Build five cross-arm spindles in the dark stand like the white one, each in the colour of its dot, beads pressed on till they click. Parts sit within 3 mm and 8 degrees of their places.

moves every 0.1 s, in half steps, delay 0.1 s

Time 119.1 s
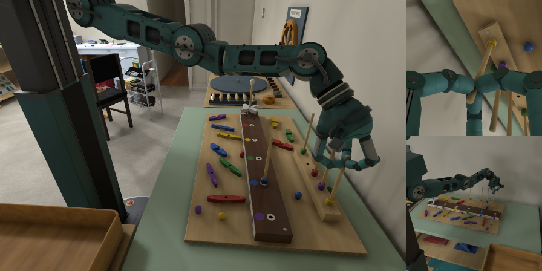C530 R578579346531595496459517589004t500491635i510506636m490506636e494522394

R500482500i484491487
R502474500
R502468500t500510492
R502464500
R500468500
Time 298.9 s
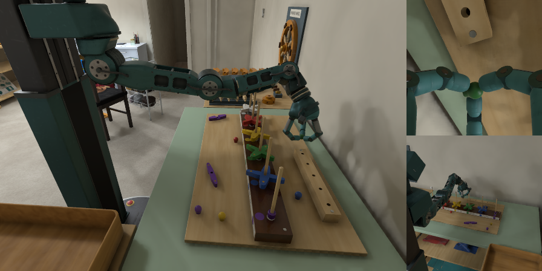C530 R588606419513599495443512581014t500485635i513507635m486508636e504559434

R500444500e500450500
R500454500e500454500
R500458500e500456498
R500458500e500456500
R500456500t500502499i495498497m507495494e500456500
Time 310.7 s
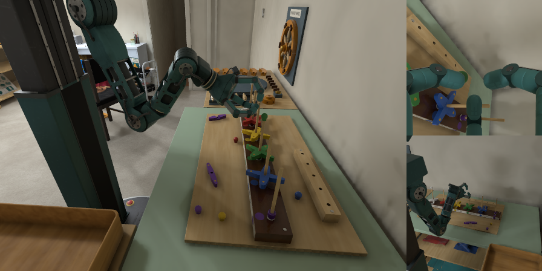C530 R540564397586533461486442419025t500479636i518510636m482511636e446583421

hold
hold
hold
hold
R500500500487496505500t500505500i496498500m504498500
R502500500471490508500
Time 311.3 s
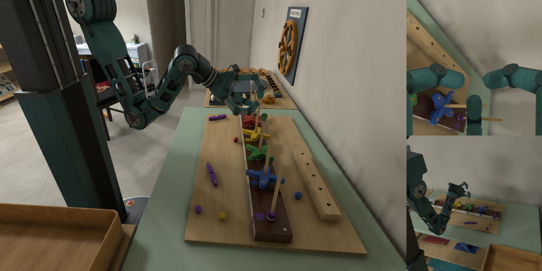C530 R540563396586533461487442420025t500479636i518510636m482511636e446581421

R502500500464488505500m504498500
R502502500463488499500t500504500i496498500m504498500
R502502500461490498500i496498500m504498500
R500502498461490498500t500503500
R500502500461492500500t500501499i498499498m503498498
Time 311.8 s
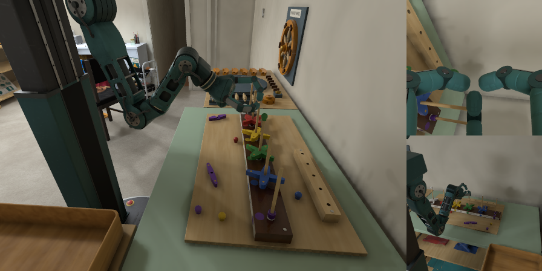C530 R541563396589522461495418442012t500486636i512507636m488507636e444582423

R502502500462492504500t500501500i499499500m501499500
R502500500463492508500i498499499m502499499
R502502500463492510500t500502499i496498498m504498498
R502502498464494514500t500500501i500500501m501500500
R502500498465494518500t500502499i498499499m502499499
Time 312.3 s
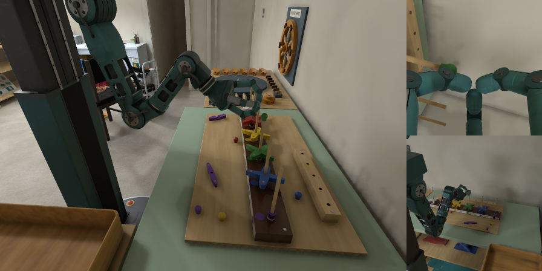C530 R541563396591514462503404473005t500488635i509505634m491505635e442583426

R502498500467494519500t500500501i502501502m498501502
R502500500468494521500
R502500500468492523500
R502500500468492525500
R502498500470492523500
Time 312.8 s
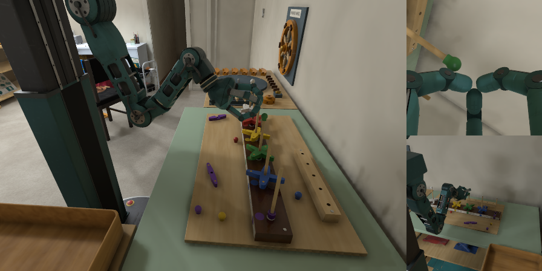C530 R541563396591519463522403504007t500488636i510506636m490506636e446581427

R502498498470490523500
R502498500470490523500
R502500500470490523500
R502500500470488521500
R502498498470488523500
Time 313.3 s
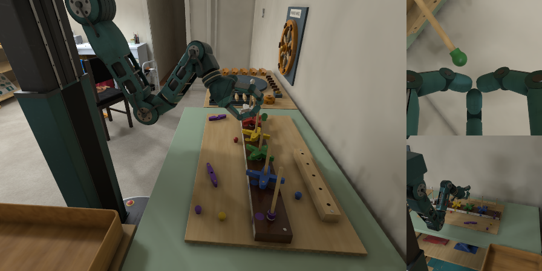C530 R542563396589528465540414532007t500488636i510506636m490506636e451580427

R502498498470488525500
R502500500473488526500
R502500502475486526500
R502498500475486528500
R502498498477484529500
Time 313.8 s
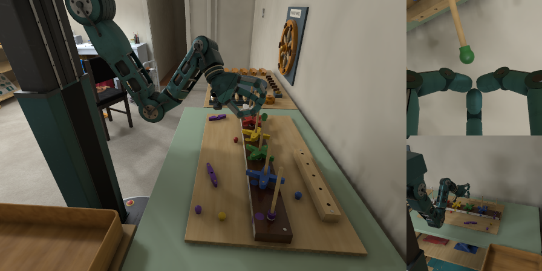C530 R542563396586539467551436557007t500488636i510506636m490506636e456578428

R502498500479484529500
R504498499479484529500
R504498499482482530500
R502498500482482530500
R502498498484482530500
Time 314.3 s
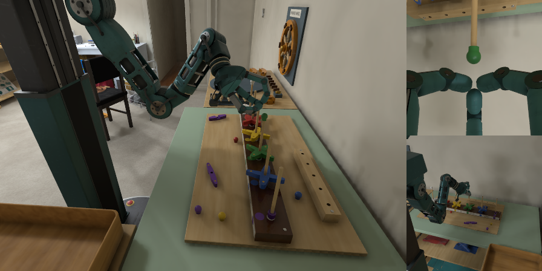C530 R543563395578556471555462575007t500488636i510506636m490506636e463574428

R502498500484480532500
R502498498486480531500
R504500499488478531500
R504498499490478531500
R504498499490478531500
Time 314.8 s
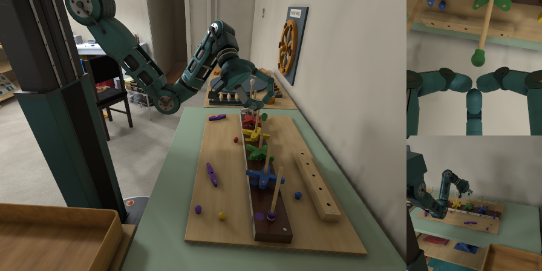C530 R543564395565572476546487588007t500488636i510506636m490506636e470570428

R504498497492478530500
R504498497492476530500
R502498500494476530500
R502500500496474529500
R504500497496474529500
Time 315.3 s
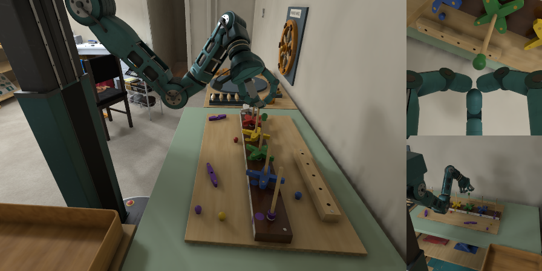C530 R543563395547586483528504596007t500488636i510506636m490506636e477564426

R504498497498474529500
R504498499498474529500
R504500499500472529500
R504500499502472528500
R504498499503472526500
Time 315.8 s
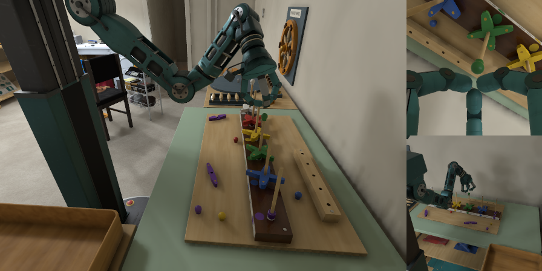C530 R543564395526596490502509600007t500488636i511506636m490506636e483558424

R504498497503470524500
R504500497503468524500
R504500499504468522500
R504500499504466520500
R504500497505468515500
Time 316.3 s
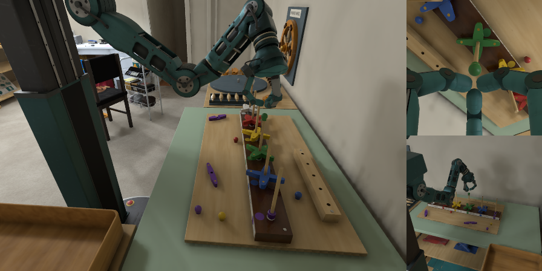C530 R544564395506600498473503596007t500488636i511506636m490506636e488552421

R502500498504478509500
hold
hold
hold
R500522502t500505500i496498500m504498500
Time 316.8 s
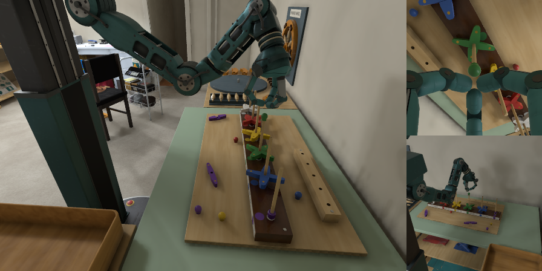C530 R544564394500600500460500592007t500488636i511506636m490506636e489550419

R500538502
R500532500t500505500i496498500m504498500
R500512500t500504500i496497500m504497500
Rt500502498i497499498m503498498
Rt500503498i496498497m504498497
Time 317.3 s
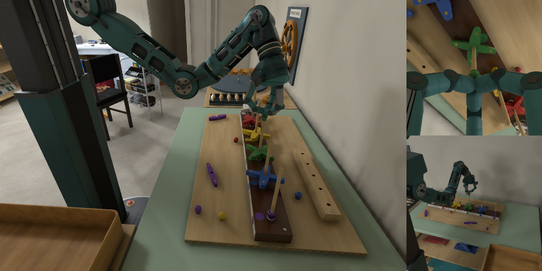C530 R544569394500600500460500592000t500492637i507504637m493504638e487553420

Rt500504497m505497496
hold
R500500500i496498498
R500504500
R500508500
R500512500
R500514500m505497497
R500518500500500500500t500511492i487492489m514492488
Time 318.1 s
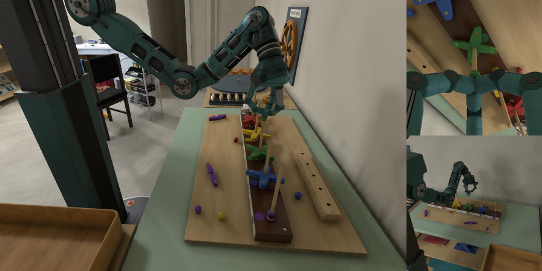C530 R544570394501600500460500592000t500493636i507504636m493504637e486553420

R500522500t500518485i478487477m523487476
R500524500t500522480i474485469m527484468
R498526502t500521482i474485471m527485470
R498530502
R504504499500500500500
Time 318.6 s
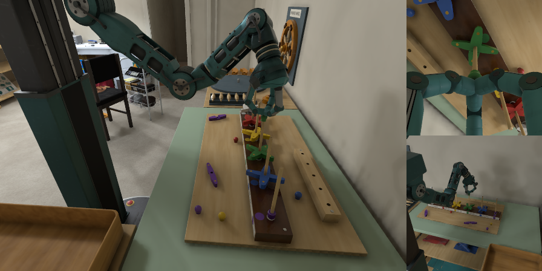C530 R544571394502600500460501592000t500494635i506504635m494504635e486554420

R502502500500500502500
R504504497500500502500
Rt500521481i474485470
hold
hold
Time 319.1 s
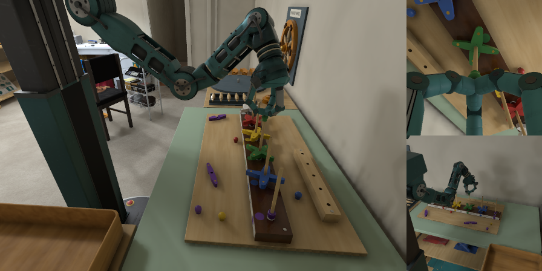C530 R544570394501600500460501592000t500494635i506503636m494503636e486554420

R498504500500500502500
R498496502
R496488503
R498488502m526485469
hold
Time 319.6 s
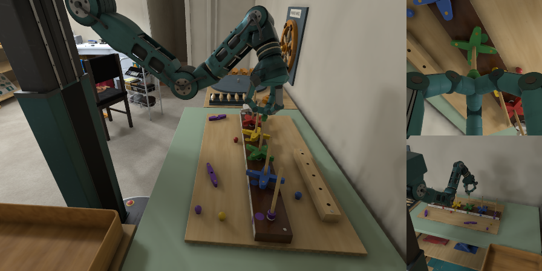C530 R544569395500600500460500592000t500494636i506503636m494503636e486553420

hold
R500498500
R498498502t500520481
R496490511500498500500t500511488i483490481m517490480
R491486526500494500500t500493497i502501495m498501494
R481502555500486500500t500478501i518510500m482510500
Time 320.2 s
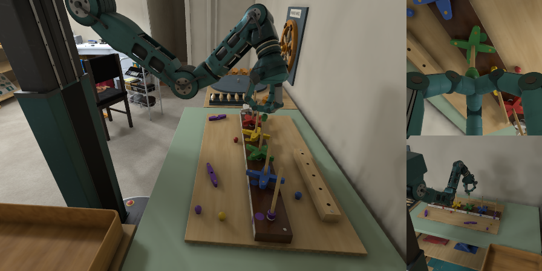C530 R543568395501600500460500592000t500494636i506503636m494503636e487553420

R472526579500478500500t500477503i520511502m480511502
R467540595500474500500
R467542597500472500500t500493501
R467542595500470500500t500498500
R467542595500468500500
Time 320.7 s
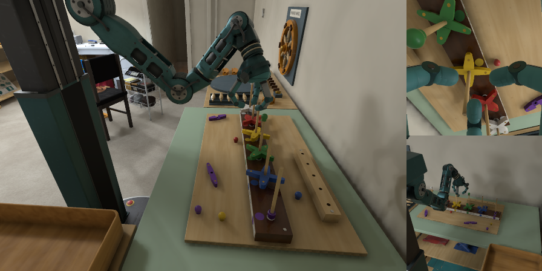C530 R537574415501600500444501583041t500471637i525514636m475514637e479562431

R467542595500466500500t500501500i499500500m501500500
R467542597500466500500
R467542597502466500500
R467542595502464500500
R469540594502464498500
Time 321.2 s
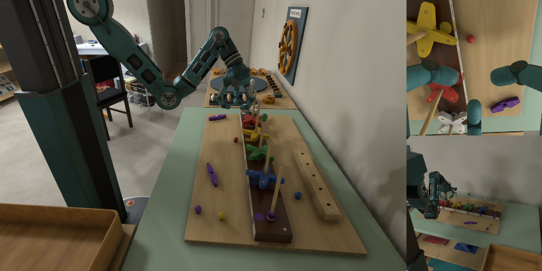C530 R528584440502600499422502562041t500471637i525514636m475514637e466572441

R469540594500464498500
R467542595500464500500
R467542595500464500500
R468540590502466500500
R470536584502470500500
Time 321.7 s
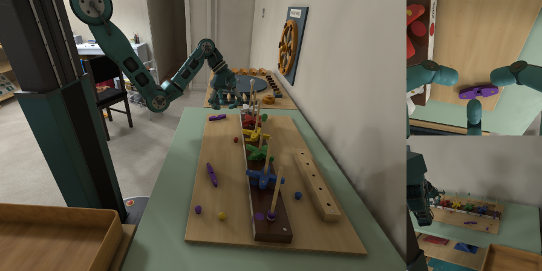C530 R519595465503600500406503533041t500471637i525514636m475514637e453577448

R477530568502476500500
R482522551502482500500
R490512529502490500500
hold
hold
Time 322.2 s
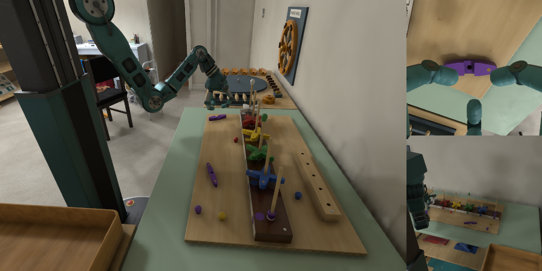C530 R514602481503600501401503514041t500471637i525514636m475514637e448579451

hold
hold
R502524498
R502548498
R500550498
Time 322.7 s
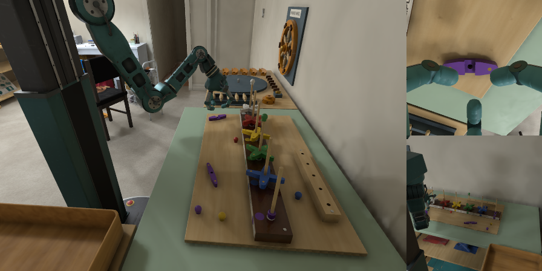C530 R514604481503600501401503514041t500471637i525514636m475514637e447579450

R500536498
R500528500502502498500
R500528500
R500524500500500498500
R500520498
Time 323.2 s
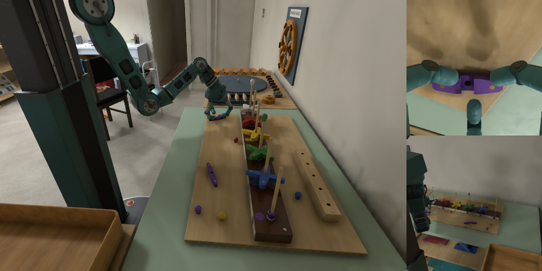C530 R514614481504600502401503515041t500471637i525514636m475514637e444581447

R500514500
R500508500
R500504500
hold
hold
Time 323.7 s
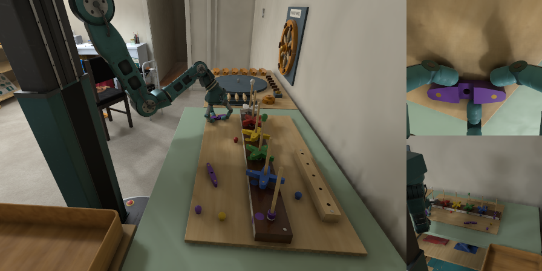C530 R514617481504600501401504515041t500471637i525514636m475514637e443581447

Rt500503500i498499500m503499500
Rt500505500i496498500m504497500
hold
Rt500504500i496498500m504498500
Rt500500499i498499499m502499499
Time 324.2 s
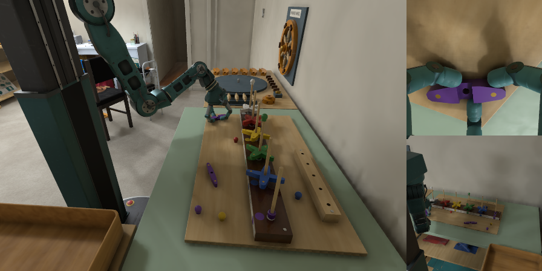C530 R514617480504600501401504515033t500476637i522513636m478513637e442581447

Rt500500498i498499498m503498497
Ri498499498
R500496500m503498498
R500490500
R500480500
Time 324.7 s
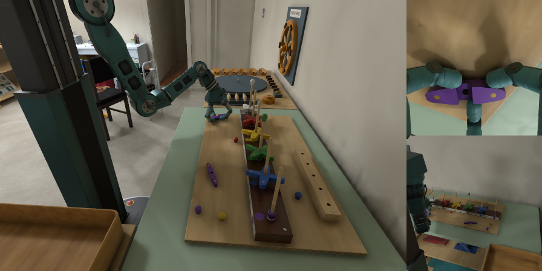C530 R514617480504600501401504515032t500476635i521512636m479512636e443581447

R500474500
R500470500
R500470500m502498499
R502480500
hold
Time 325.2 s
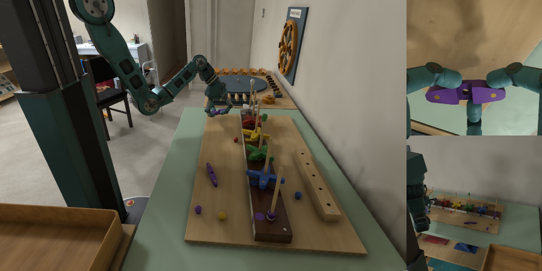C530 R514610481504600501401504515032t500476635i521512636m479512636e444580448

R500500500
hold
Rm502498499
Rm502498499
R498492490500502500500m502498499
R496478470500506500500t500500501m502498499
R494470444500514500500m502498499
R492468420500522500500m502498499
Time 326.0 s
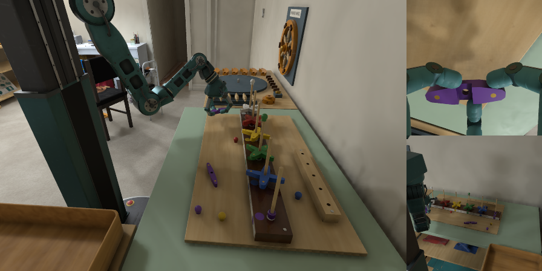C530 R514608478504600501401504516032t500476635i521512636m479512636e445580448

R490468404500526500500m502498499
R489466398500528502500m502498499
R491466398498530502500t500501499m502498499
R493468397498532502500m502498499
R495468397498532500500m502498499
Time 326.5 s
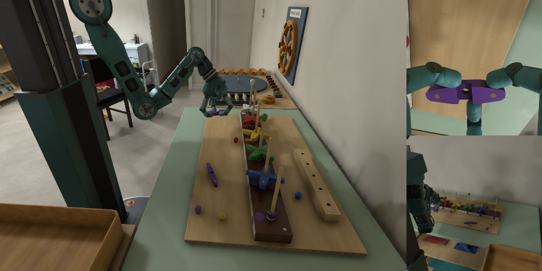C530 R511599454504600501408503539032t500475636i521512635m479512636e444582441

R498466394498532500500m502498499
R501466396498534500500m502498499
R505468397498534500500m502498499
R507468396498534502500m502497499
R509468398498534502500m502497499
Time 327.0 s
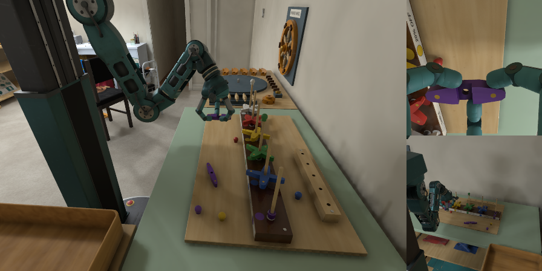C530 R511591427504600500423503564032t500476636i521512635m479512636e449580434

R513468397498532500500m502497499
R515468397498530500500m502497499
R520468398498528500500m502497499
R522468399498526500500m502497498
R526468399500524500500m502497498
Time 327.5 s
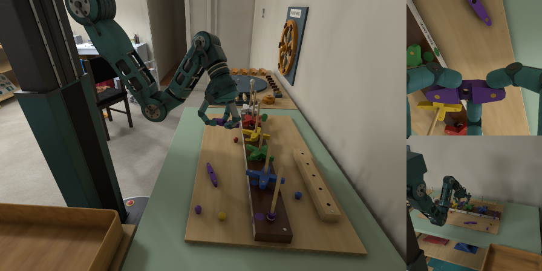C530 R514582400502600499444503583032t500476636i521512635m479512636e461575424

R528468400500524500500m502497498
R530468400498522500500m502497499
R531468402498520500500m502497499
R533470401498518500500m502497499
R535470403500516500500m502497499
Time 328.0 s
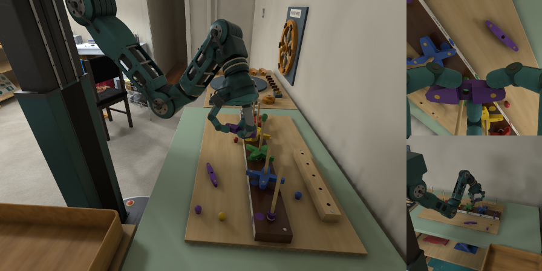C530 R522574374501600498463502593032t500476636i521512635m479512636e472564409

R537470402500514500500m502497499
R539470404498514498500m502497499
R540474406498512498500m502497499
R539482410498510498500m502497499
R530498428500508498500m502497498
